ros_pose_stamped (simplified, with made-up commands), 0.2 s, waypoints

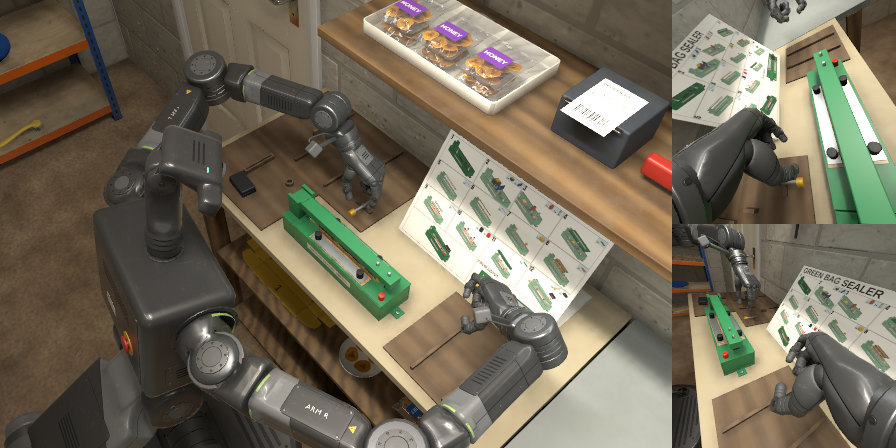R 526 -303 944, -28 44 -85, 64 75 18, 21, tips 16 22 106, 17 72 108, 6 43 74, -10 40 66, -22 39 59. L 523 61 906, -11 -3 -99, -49 87 3, 25, tips 15 -18 125, 15 -71 126, 6 -44 74, -10 -40 66, -22 -39 59. Base. Camera -14 -746 2000, 32 55 -77, 86 -51 0
right_pose: {position: {x: 0.5261, y: -0.3033, z: 0.9435}, orientation: {x: -0.309, y: -0.911, z: -0.170, w: 0.213}}
right_gripper: {position: 0.0206}
right_thumb: {thumb_x: 0.0164, thumb_y: 0.0221, thumb_z: 0.1062}
right_index: {index_x: 0.0167, index_y: 0.0722, index_z: 0.1075}
right_middle: {middle_x: 0.0064, middle_y: 0.0432, middle_z: 0.0737}
right_ring: {ring_x: -0.0102, ring_y: 0.0402, ring_z: 0.0658}
right_little: {little_x: -0.0217, little_y: 0.0394, little_z: 0.0595}
left_pose: {position: {x: 0.5228, y: 0.0612, z: 0.9060}, orientation: {x: 0.254, y: -0.966, z: -0.002, w: 0.056}}
left_gripper: {position: 0.0247}
left_thumb: {thumb_x: 0.0152, thumb_y: -0.0177, thumb_z: 0.1247}
left_index: {index_x: 0.0155, index_y: -0.0711, index_z: 0.1257}
left_middle: {middle_x: 0.0063, middle_y: -0.0436, middle_z: 0.0744}
left_ring: {ring_x: -0.0101, ring_y: -0.0402, ring_z: 0.0658}
left_little: {little_x: -0.0217, little_y: -0.0394, little_z: 0.0593}
base: {forward: 0.0000, left: 0.0000, turn_left: 0.000}

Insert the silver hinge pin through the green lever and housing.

right_pose: {position: {x: 0.5262, y: -0.3032, z: 0.9435}, orientation: {x: -0.309, y: -0.911, z: -0.170, w: 0.213}}
right_gripper: {position: 0.0204}
right_index: {index_x: 0.0162, index_y: 0.0718, index_z: 0.1074}
right_middle: {middle_x: 0.0064, middle_y: 0.0438, middle_z: 0.0731}
right_ring: {ring_x: -0.0102, ring_y: 0.0402, ring_z: 0.0659}
right_little: {little_x: -0.0215, little_y: 0.0395, little_z: 0.0595}
left_pose: {position: {x: 0.5338, y: 0.0693, z: 0.8777}, orientation: {x: 0.123, y: -0.991, z: 0.002, w: 0.053}}
left_gripper: {position: 0.0188}
left_thumb: {thumb_x: 0.0152, thumb_y: -0.0238, thumb_z: 0.1232}
left_index: {index_x: 0.0160, index_y: -0.0611, index_z: 0.1237}
left_middle: {middle_x: 0.0063, middle_y: -0.0436, middle_z: 0.0729}
left_ring: {ring_x: -0.0101, ring_y: -0.0403, ring_z: 0.0654}
left_little: {little_x: -0.0210, little_y: -0.0394, little_z: 0.0588}
base: {forward: 0.0001, left: 0.0000, turn_left: 0.000}
